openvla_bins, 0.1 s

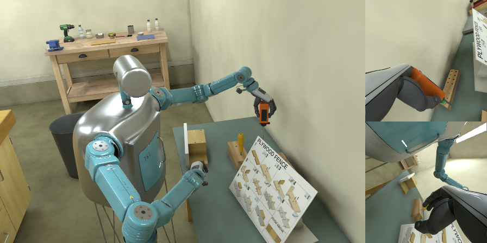R 95 239 1382, 47 49 74, -10 -80 59, 40, tips 15 20 125, 21 74 125, 4 75 125. L 404 -36 1595, 10 90 43, -91 -9 40, 35, tips 26 -21 124, 22 -73 126, 2 -69 124. Base. Camera 1055, -8 -88 -47

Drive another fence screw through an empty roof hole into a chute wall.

128 128 128 128 128 128 106 128 128 128 128 128 128 128 128 128 128 128 128 128 128 128 52 128 128 128 128 128 128 128 128 128 140 109 134
